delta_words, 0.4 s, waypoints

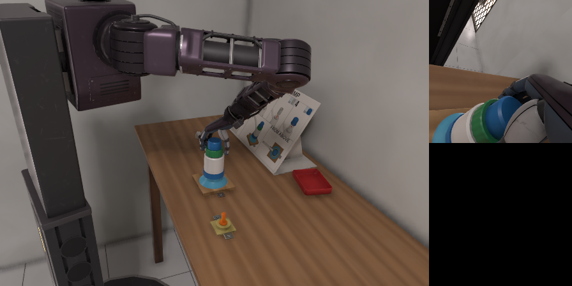R 17 506 919, 0 100 0, -93 1 36, 66, tips 13 0 104, 18 79 105, 3 79 105, -10 79 102, -23 77 91. Base. Camera 637, 2 47 88, 100 -3 0

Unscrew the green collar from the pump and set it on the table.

R left 1 cw 33 close 1t500500500i500500500m500500500r500500500l499503499 B500500500
